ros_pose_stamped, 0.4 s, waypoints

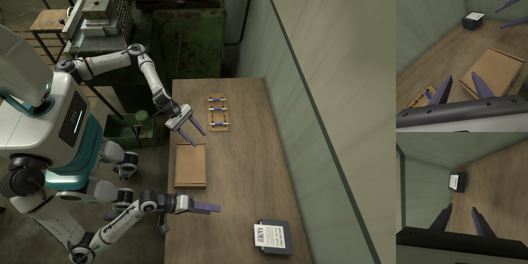R 657 -302 130, 87 -5 -49, -49 3 -87, 60. L 613 16 130, 59 -39 -70, -66 -74 -14, 60. Base. Camera 599 -436 965, 1 51 -86, 100 -2 0
right_pose: {position: {x: 0.6573, y: -0.3019, z: 0.1298}, orientation: {x: -0.594, y: 0.628, z: -0.367, w: 0.345}}
right_gripper: {position: 0.0596}
left_pose: {position: {x: 0.6128, y: 0.0161, z: 0.1296}, orientation: {x: 0.853, y: -0.352, z: 0.379, w: 0.073}}
left_gripper: {position: 0.0598}
base: {forward: 0.0000, left: 0.0000, turn_left: 0.000}

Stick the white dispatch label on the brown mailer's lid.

right_pose: {position: {x: 0.7804, y: -0.3870, z: 0.0792}, orientation: {x: -0.505, y: 0.553, z: -0.490, w: 0.446}}
left_pose: {position: {x: 0.6344, y: 0.0395, z: 0.1381}, orientation: {x: 0.843, y: -0.379, z: 0.372, w: 0.083}}
base: {forward: -0.0001, left: -0.0001, turn_left: 0.000}
